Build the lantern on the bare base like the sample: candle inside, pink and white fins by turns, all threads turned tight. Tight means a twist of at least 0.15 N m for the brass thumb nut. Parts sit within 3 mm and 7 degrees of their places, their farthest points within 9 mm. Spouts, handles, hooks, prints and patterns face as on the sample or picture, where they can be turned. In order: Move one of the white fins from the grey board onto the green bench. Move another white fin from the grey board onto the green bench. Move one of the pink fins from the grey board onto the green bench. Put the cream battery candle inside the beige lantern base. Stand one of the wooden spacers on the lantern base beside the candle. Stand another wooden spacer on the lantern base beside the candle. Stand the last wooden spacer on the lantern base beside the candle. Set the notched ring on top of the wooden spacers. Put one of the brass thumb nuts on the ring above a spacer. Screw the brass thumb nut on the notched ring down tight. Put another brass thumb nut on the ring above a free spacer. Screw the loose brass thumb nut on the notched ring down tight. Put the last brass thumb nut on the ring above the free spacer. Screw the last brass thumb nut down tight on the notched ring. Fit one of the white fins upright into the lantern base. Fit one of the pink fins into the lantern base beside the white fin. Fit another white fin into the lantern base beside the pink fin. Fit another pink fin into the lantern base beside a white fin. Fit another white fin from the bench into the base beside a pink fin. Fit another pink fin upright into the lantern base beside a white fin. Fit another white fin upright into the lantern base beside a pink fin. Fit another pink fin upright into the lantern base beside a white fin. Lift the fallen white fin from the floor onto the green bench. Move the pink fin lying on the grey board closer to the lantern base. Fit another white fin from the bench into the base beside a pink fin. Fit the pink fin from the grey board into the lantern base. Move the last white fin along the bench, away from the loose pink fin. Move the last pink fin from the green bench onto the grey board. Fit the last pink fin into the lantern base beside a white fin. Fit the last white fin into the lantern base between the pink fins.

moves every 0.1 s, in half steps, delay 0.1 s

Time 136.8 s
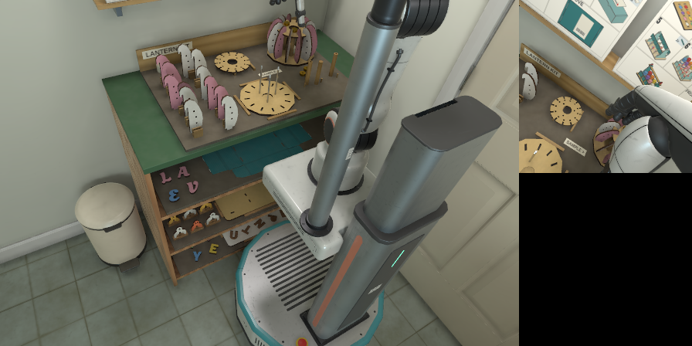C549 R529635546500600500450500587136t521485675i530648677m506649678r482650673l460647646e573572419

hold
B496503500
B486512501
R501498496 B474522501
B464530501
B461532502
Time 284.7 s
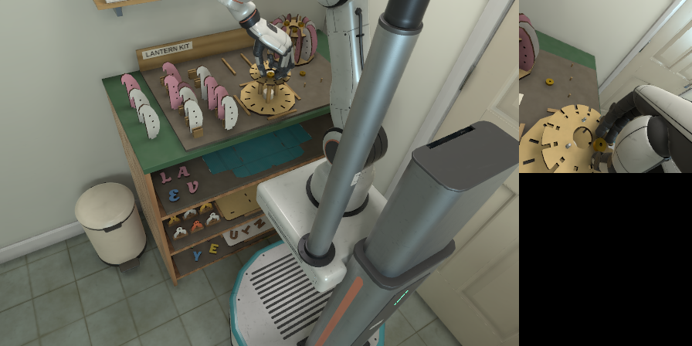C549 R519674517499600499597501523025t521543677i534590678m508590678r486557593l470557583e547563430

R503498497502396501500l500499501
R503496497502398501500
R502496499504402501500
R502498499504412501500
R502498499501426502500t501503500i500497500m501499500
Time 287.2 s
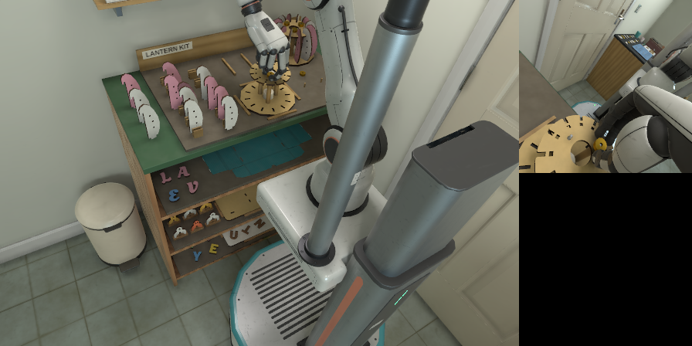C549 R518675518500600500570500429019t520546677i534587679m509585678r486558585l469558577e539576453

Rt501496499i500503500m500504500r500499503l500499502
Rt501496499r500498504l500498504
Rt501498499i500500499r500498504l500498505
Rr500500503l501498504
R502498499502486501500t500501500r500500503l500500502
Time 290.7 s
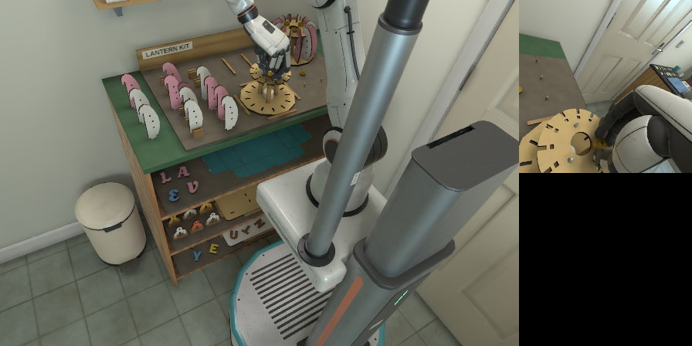C549 R518675518500600501585501448015t521548677i534586678m509583678r486558583l470558575e539574450

R504498499498538501500t501499500i500502500m500502500
Rt501499500i500503500m500503500
Rt501498500i500504500m500503500
Rt501498499m500503500
Rt501498499
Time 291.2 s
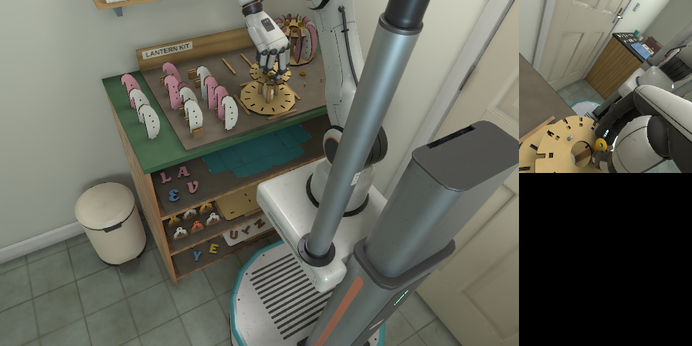C549 R518675518500600500570500429022t520545677i534589678m509586678r486558585l469557577e539576453

R501498498500496500500m500503500r500500501l501500501
R501496498500482500500r500500503l501499503
R501496498500462500500t500500501r500498504l501499505
R501496498500442500500i500499500r500498504l500499505
R501498498502424501500r500500503l500500502
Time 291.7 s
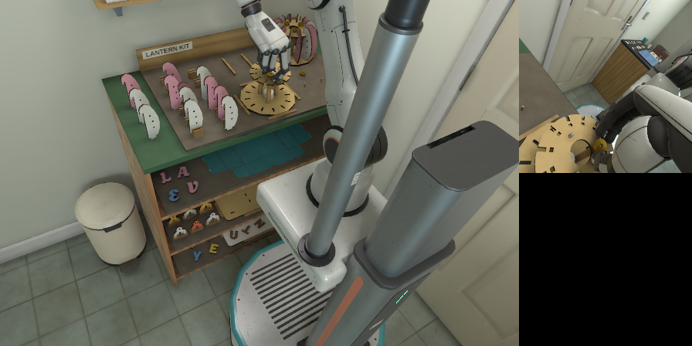C549 R518675518500600500583500444025t521543676i534590678m509589678r486556589l470556581e539573448

R501498496502408501500r500500503l500500502
R503496497500398500500l500500502
R502496499502396501500r499501502
R502496499502394501500r499501502
R503498497502394501500
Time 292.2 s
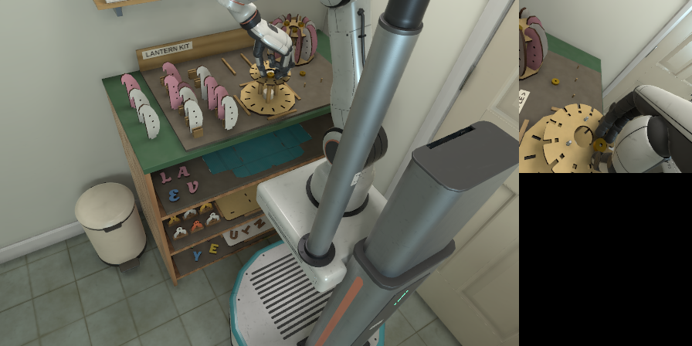C549 R518675518499600499595501530025t521543677i534589678m509589678r486557593l469556584e548563428

R503498497504396501500
R503496497504400501500
R503496497502406501500
R502496499502418501500
R502498499503432503500t500505500i500496500m500497500
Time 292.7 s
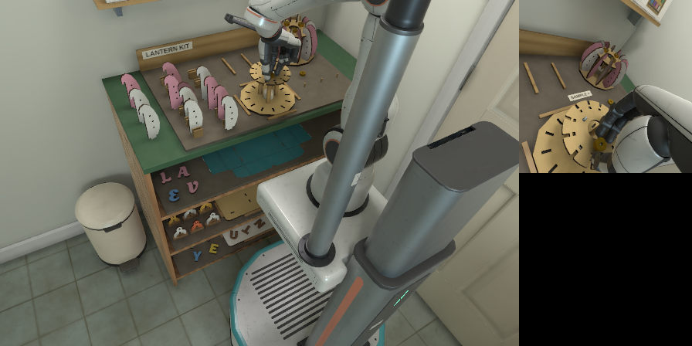C549 R519675517501600499532501595025t521543677i534589678m509589678r486557594l469556585e563559409

R502500501503454503500t500506500i500495500m500495500
R504500501501476502500t500506500i500495500
R502500501501500502500t500506500i499500500m500495500
R502500499501522502500t500502499i499498499m500499500
R501502498500546500500t501506498i499496499m500498499r500500498l501500499
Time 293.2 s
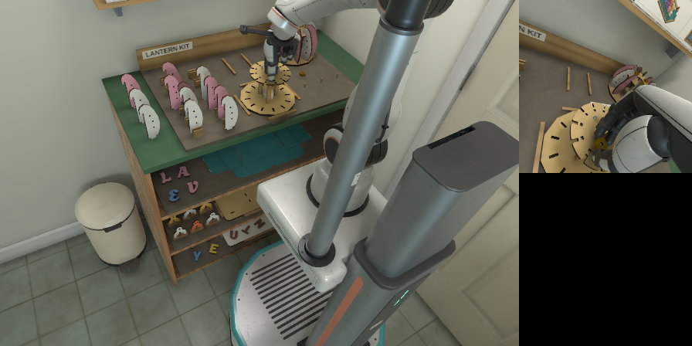C549 R519675517500600500507500600016t521548678i534587679m509585678r486557594l469556585e565558406

R500502500500566500500t501510497i499492498m499496498r500500496l501501496
R500500500498582499500t501512497m499495498r500500496
R502500501498594499500r500500496l501501496
R500500500499602498500t501512496i499493498m500496498r500500496l501501497
R500500500499606498500r500501496l501501497
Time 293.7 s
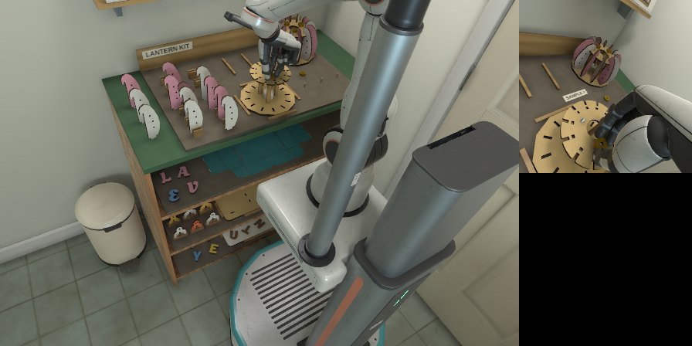C549 R519675517498600501571501570014t521549677i534585678m508583677r486557589l470557580e553560421

R502500501496608499500r500501496l500501497
R502500501496612499500i498493498r500501496l500501497
R502500501496614499500
R500500500496612501500t501511497i498494498m500497499r500501497l500501498
R502500501498602501500t500505499i500497499m500499500r500500499l500500499
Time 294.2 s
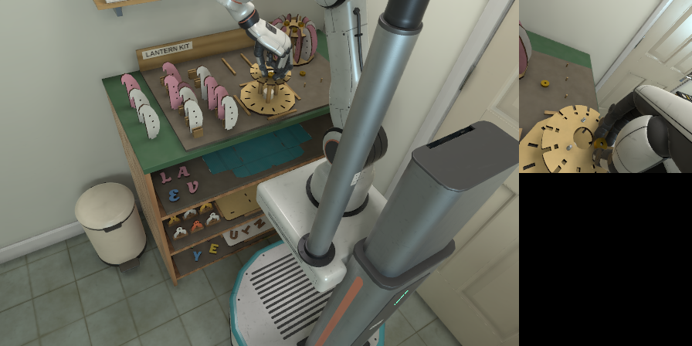C549 R518675518500600501597500476014t521549677i534585678m509583677r486558584l469559576e539571444

R502500501498590501500t500499500i501500500m500501500r500500502l500499501
R502500499498560501500i500501500l500499502
R502498499497526503500t501499500i500502500m500502500
Rt501499500i500503500m500503500
Rt501497500i500505500m500504500
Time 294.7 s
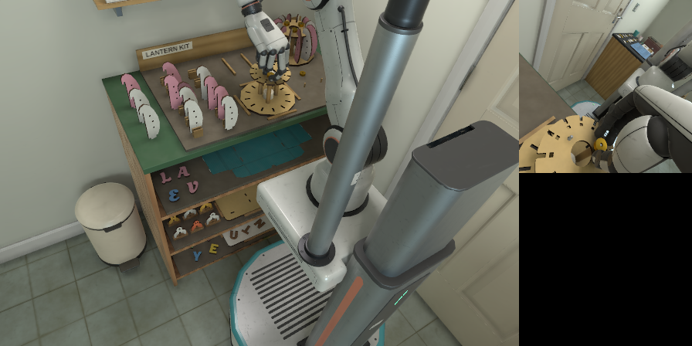C549 R518675518500600500569500428019t521546677i534587678m509585677r486558585l469558577e539576453

R502500499i500504500
Rt500498499
R502498499500494500500i499500500m500501500r500500503l500500502
R502496499500480500500
R501494498500462500500r500501505l500500502
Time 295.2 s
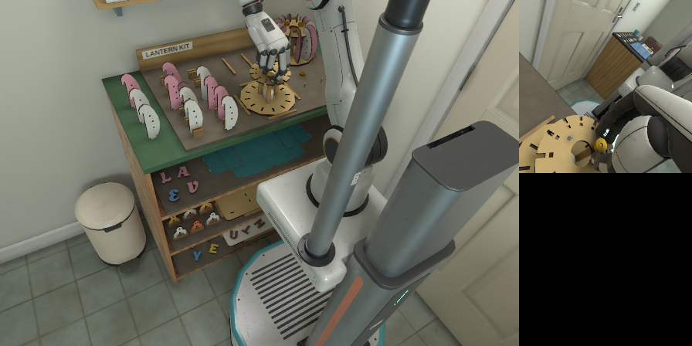C549 R518675518500600500572500431025t521543676i534591678m509589677r486558587l469558578e539575452

R501496498502442501500i500499500r500500503l500500502
R501498496502424501500r500500503l500500502
R501498496502408499500m500501501r500500503l500500502
R502496499502398499500r500500503l501500502
R502496499501394498500r500499502l501499502
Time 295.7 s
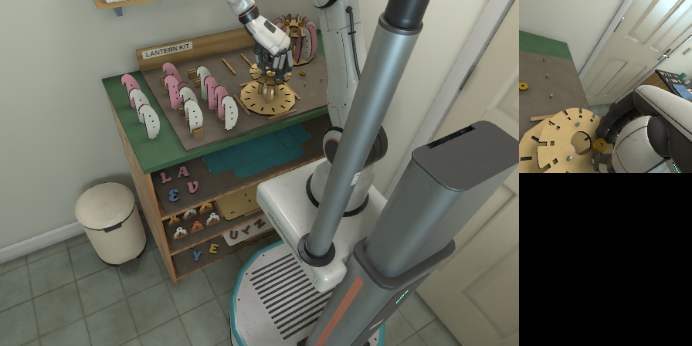C549 R518675517500600500600500490025t521543676i534590678m509589678r486558592l469558581e542567437

R503496497500392500500r500499501
R501498496502392501500
R503496497504396501500l500499501
R503498497502400501500
R502498499501406502500
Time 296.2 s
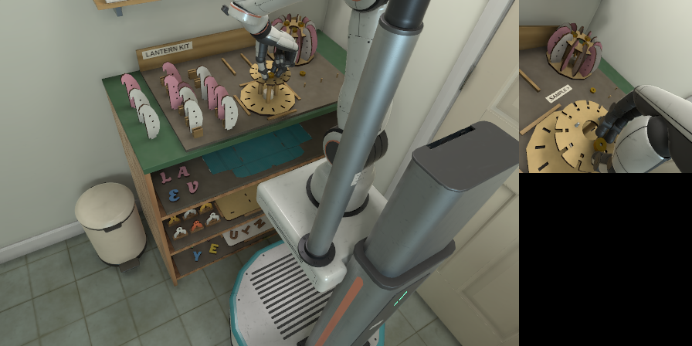C549 R519675517500600499562500579025t521543676i534590678m509590678r486557594l469557583e558559415

R502498499501418502500l501499501
R502496499503434503500t500502501i500496500m500496500
R502498501503454503500t500504501i500494500m500494500
R504500501501474502500t500504500m500494499
R502502501501498502500t500506499i500499499m500494499
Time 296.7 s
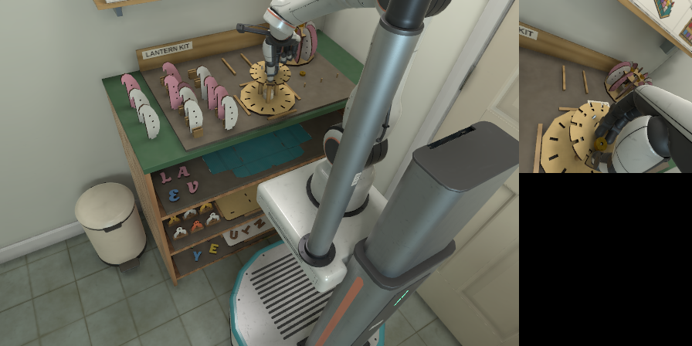C549 R519675517500600500504500600019t521545677i534587679m509586679r486557594l470556584e565558406

R502502499502522501500t500506499m500499499
R501500498500546500500t500502499i499496499m500499499
R500500500500568500500t501505499i499493499m500497499r500500498l500500498
R500500500500584500500t501509497i498490498m500494498r500500496l501500496
R500500500498594499500t502511497r500500496
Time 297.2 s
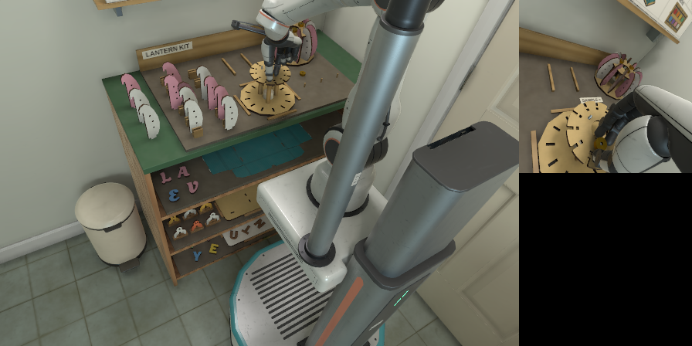C549 R519675517499600500541500591016t521547677i534585678m509584678r486557593l470556583e560559413

R500500500498602499500m500495498r500500496l501501496
R500500500499606498500r500500496l501501496
R500500500497608497500i499493498r500500496
R500500500496612499500t502512497r499501496l500501497
R500500500498614501500r499501496l500501497
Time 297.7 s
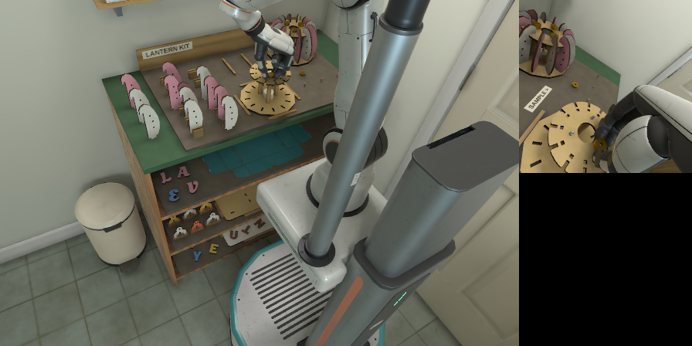C549 R518675517500600501598500519015t521547677i534584678m509583678r487557586l471557577e543566435

R500500500498614501500
R502500501498606501500r500501496l500501497
R502500501496590501500
R502498501498558501500
R502498501498526501500r499502499l500501499
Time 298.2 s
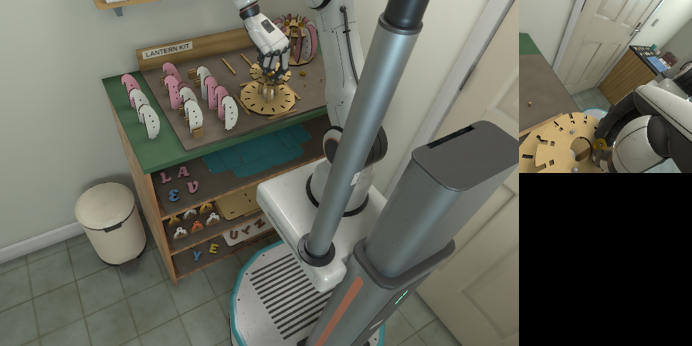C549 R518675518501600500574500432015t521547677i534584678m509583678r486558581l469558573e539576452

R502498499
Rt502509497i499494498m500497498r499502499
Rt502507498i499495499m500498499
R502498499500498500500t501503499i499498499m500499499
Rt500500501i500501500m500500501r500499500
